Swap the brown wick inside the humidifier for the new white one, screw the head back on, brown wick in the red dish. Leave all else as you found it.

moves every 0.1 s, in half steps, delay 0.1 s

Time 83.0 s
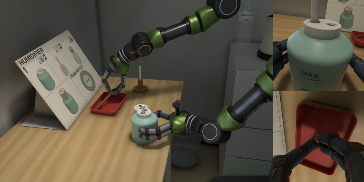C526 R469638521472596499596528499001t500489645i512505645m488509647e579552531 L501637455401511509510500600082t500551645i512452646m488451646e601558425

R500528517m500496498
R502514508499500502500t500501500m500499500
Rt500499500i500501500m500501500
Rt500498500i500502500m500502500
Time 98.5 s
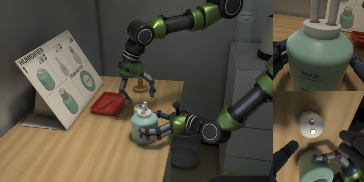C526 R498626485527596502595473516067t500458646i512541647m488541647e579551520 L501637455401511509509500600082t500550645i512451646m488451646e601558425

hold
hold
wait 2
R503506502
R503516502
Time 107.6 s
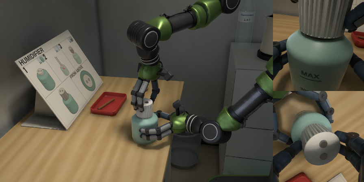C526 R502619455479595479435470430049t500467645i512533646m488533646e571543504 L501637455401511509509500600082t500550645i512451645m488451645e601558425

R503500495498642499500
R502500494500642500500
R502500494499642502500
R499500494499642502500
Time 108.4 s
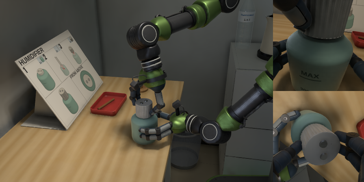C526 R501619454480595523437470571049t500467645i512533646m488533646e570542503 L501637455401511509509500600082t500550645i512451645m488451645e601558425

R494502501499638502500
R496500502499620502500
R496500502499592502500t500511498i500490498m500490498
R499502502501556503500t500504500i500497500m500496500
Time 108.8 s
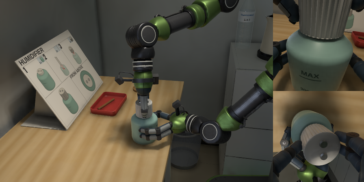C526 R501619454505596529515470594049t500467645i512533646m488533646e570542504 L501637455401511509509500600082t500550645i512451645m488451645e601558425

R502500501502526501500t500499500i500501500m500501500
R503500502502508501500t500498500i500502500m500502500
Rt500496500i500502500m500502500
Rt500496500i500503500m500503500
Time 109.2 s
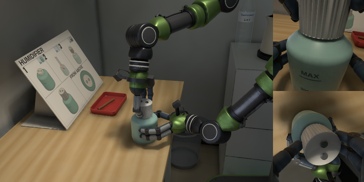C526 R501619454510595528531470590053t500466645i512535647m488536647e570542503 L501637455401511509510500600082t500550645i512451645m488451645e601558425

Rt500494500i500505500m500505500
Ri500504500m500503500
hold
hold
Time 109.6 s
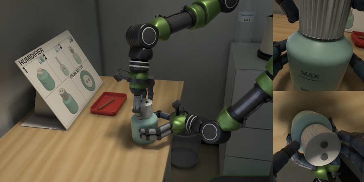C526 R501619454509595528531470590064t500459645i512540647m488540647e570542503 L501637455401511509510500600082t500550645i512451645m488451645e601558425

R502500501500496500500
R503498502500478500500
R504498501500452500500
R507498500500416500500
R509498501500386500500
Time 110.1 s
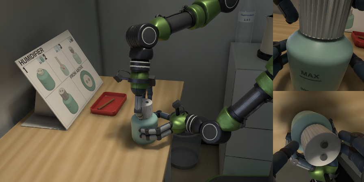C526 R501619454506595529521470593064t500459645i512540646m488540647e570542503 L501637455401511509509500600082t500550645i512451645m488451645e601558425

R511498502500368500500
R509498504498360499500
R507498505498360499500
R507498505498360499500
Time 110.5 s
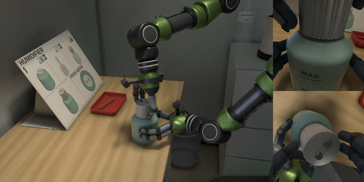C526 R502619454485595527455469584064t500459645i512540646m488540647e571543504 L501637455401511509509500600082t500550645i512451645m488451645e601558425

R505498506501360498500
R505498506501360498500
R504498508501360498500
R503498507501360498500
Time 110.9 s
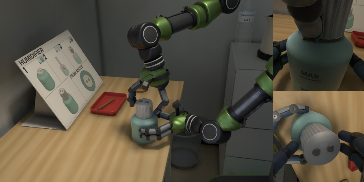C526 R502619455471595507408470524064t500459645i512540647m488540647e571543504 L501637455401511509509500600082t500550645i512451645m488451645e601558425

R502498508500360500500
R500498507500360500500
R500498507500360500500
R498498506501358498500
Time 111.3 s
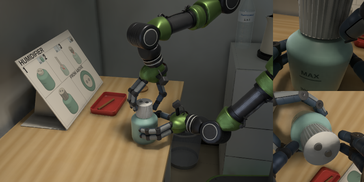C526 R502619455475595483420469449064t500459645i512540647m488540647e571543505 L501637455401511509509500600082t500550645i512451645m488451645e601558425

R497498505503358499500
R495498504502360501500
R496498502502360501500
R496498502500360500500
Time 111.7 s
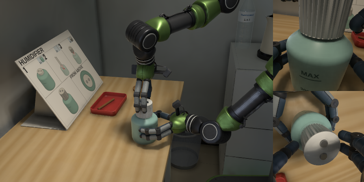C526 R501619456498595470494470405064t500459645i512540646m488540647e570542504 L501637455401511509509500600082t500550645i512451645m488451645e601558425

R497498501500358500500
R497498501500360500500
R498500499501360503500
R498498496501364503500
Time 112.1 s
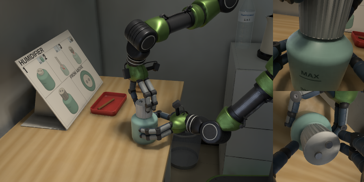C526 R501619456520595476558469425064t500459645i512540646m488540647e569542504 L501637455401511509509500600082t500550645i512451645m488451645e601558425

R499498497501382503500
R499498497499408502500t500504500i500496500m500496500
R500500500499444502500t500505500i500495500m500495500
Rt500505500i500495500m500495500
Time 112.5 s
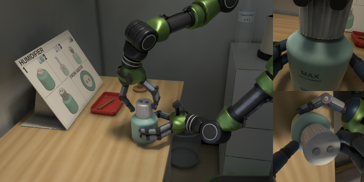C526 R500619455529595495594470481063t500460645i512539647m488539647e569542504 L501637455401511509509500600082t500550645i512451645m488451645e601558425

Rt500505500i500495500m500495500
Rt500505500i500495500m500500499
Rt500505500i500499500m500501500
Rt500502500i500498500m500497500
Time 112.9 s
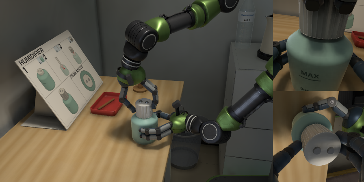C526 R500619455529596498595470493052t500466645i512534647m488536646e570542504 L501637455401511509509500600082t500550645i512451645m488451645e601558425

Rt500507499i500493499m500491499
Rt500513497i500488498m500487498
Rt500515496i500487497m500487497
Rt500515496i500487497m500486497
Rm500486498
hold
Rt500515497m500487498
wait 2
R502498504500522500500
R504498505500548500500
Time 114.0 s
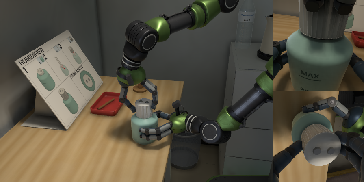C526 R500619455529596498595471492049t500467645i512533646m488534646e570542504 L501637455401511509509500600082t500550645i512451645m488451645e601558425

R505498506500584500500
R505498506501612498500
R507498507500628500500
R507498507500636500500
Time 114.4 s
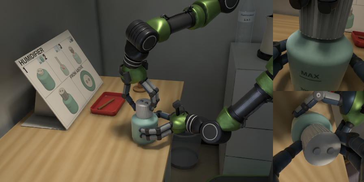C526 R501619456525596484580470448049t500467645i512533646m488534646e570542504 L501637455401511509509500600082t500550645i512451645m488451645e601558425

R508498506500636500500
R508498503500636500500
R508498503500636500500
R507498500498636499500
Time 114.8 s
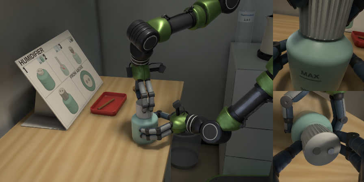C526 R501619456502596471509471405049t500467645i512533646m488534647e571543504 L501637455401511509509500600082t500550645i512451645m488451645e601558425

R507498500498638499500
R507498497498638499500
R507498497498636499500
R505498496498636499500
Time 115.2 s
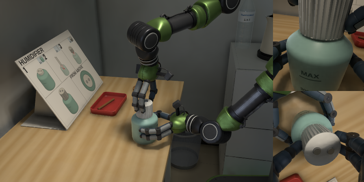C526 R502620455480595478437470428049t500467645i512533646m488534647e571543504 L501637455401511509510500600082t500550645i512451645m488451645e601558425

R505498496498636499500
R503498495500638500500
R502498494500638500500
R501498496500638500500
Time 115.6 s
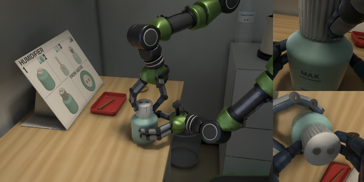C526 R502620455471595496406470486049t500467645i512533646m488534647e571543504 L501637455401511510510500600082t500550645i512451645m488451645e601558425

R501498496499636502500
R498498496499636502500
R498498496499634502500
R497498498499628502500
